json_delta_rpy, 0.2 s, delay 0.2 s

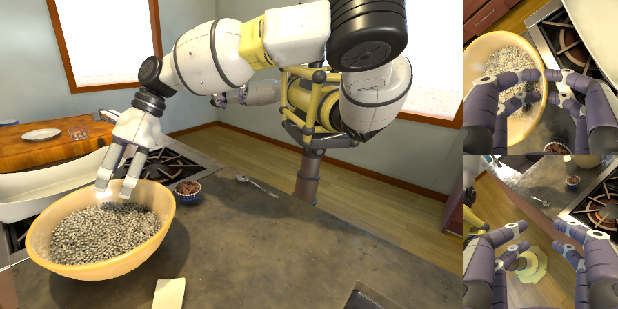R 464 40 247, -13 74 -66, 97 -4 -23, 60, tips 29 -43 234, 29 42 235, -29 42 235, -29 -42 235. L 844 547 99, 41 34 -85, 22 -94 -27, 5, tips 29 17 210, 29 -13 210, -29 -11 210, -29 18 208. Camera 591 1095 466, -11 -90 -43, -99 11 3

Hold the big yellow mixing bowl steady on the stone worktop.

{"left": {"position": {"x": 0.2, "y": -1.8, "z": 0.0}, "grip": 0.00, "thumb": {"thumb_x": 0.0, "thumb_y": 0.9, "thumb_z": 1.0}, "index": {"index_x": 0.0, "index_y": -2.8, "index_z": 1.2}, "middle": {"middle_x": 0.0, "middle_y": -1.1, "middle_z": 1.4}}}
